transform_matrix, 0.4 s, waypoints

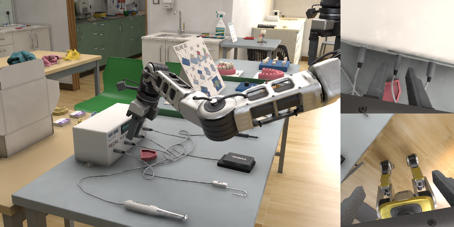R 278 -24 301, 0 0 -100, 0 -100 0, 110. L 551 492 75, 31 22 -93, 57 -82 0, 30. Camera -377 977 494, 79 -53 -32, -55 -83 1
right matrix: 1.000 0.000 -0.001 0.278 0.000 -1.000 0.000 -0.024 -0.001 0.000 -1.000 0.301; gripper: 0.110
left matrix: 0.762 0.571 0.305 0.551 0.528 -0.821 0.216 0.492 0.374 -0.004 -0.927 0.075; gripper: 0.030

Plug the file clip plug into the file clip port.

left matrix: 0.762 0.572 0.305 0.519 0.529 -0.820 0.216 0.469 0.374 -0.003 -0.927 0.148
